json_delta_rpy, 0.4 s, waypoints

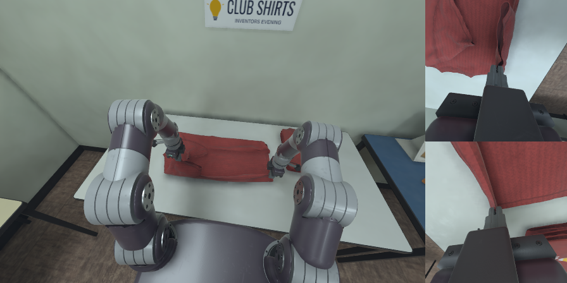R 475 -247 59, 1 0 -100, 100 0 1, 3. L 443 253 167, 7 1 -100, -100 4 -7, 2. Base. Camera 19 11 842, 64 9 -77, 15 -99 0

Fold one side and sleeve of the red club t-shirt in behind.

{"right": {"position": {"x": 21.3, "y": -0.2, "z": 1.7}, "rotation": {"roll": 0.0, "pitch": -0.1, "yaw": 0.0}, "grip": 0.01}, "left": {"position": {"x": 66.9, "y": -0.1, "z": 2.9}, "rotation": {"roll": 0.0, "pitch": -3.4, "yaw": 3.8}}}
